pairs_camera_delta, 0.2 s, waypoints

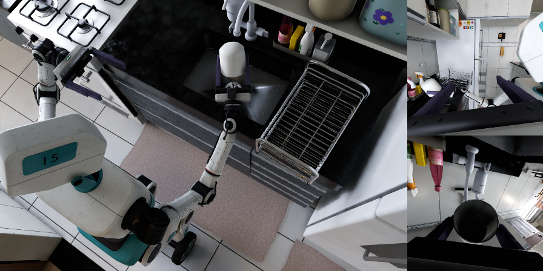R 112 -296 1210, 0 -100 0, -98 0 21, 96. L -302 -178 1025, 90 41 -17, -44 80 -41, 128. Camera 1229, -13 -34 -93

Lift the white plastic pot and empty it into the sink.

R: position x=+0 y=+0 z=+0 grip=-9 | L: position x=+0 y=+0 z=+0
